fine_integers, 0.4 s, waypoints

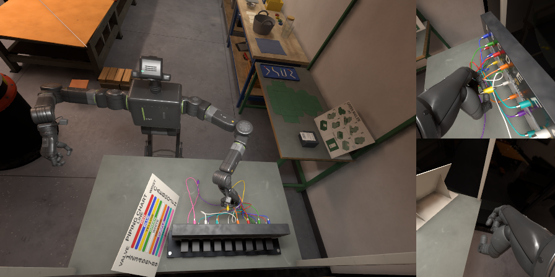R 374 -371 1163, 7 35 -93, 98 -17 1, 15, tips 17 26 106, 17 68 108, 7 43 74, -10 40 66, -22 39 60. L 548 423 1022, 35 -20 -92, 2 -98 22, 2, tips 18 -34 106, 18 -58 107, 6 -45 63, -10 -43 56, -22 -42 51. Base. Camera 819 154 2057, -56 14 -81, 3 99 15
37391,-37099,116308,-22055,-18509,-4168,1451,1702,2610,10621,1730,6803,10797,666,4319,7379,-1004,4050,6646,-2158,3870,5977,54850,42343,102192,28824,807,5109,186,1774,-3426,10567,1843,-5762,10733,623,-4463,6261,-978,-4274,5575,-2197,-4220,5093,0,0,0

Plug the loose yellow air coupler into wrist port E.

37460,-37114,116274,-22047,-18516,-4179,1476,1697,2605,10621,1737,6856,10766,668,4356,7314,-1009,4057,6592,-2135,3863,5975,59596,42285,99634,28848,1478,5168,0,1888,-4630,9912,2114,-4470,9939,623,-4465,6253,-986,-4289,5542,-2146,-4177,5100,10,1,0
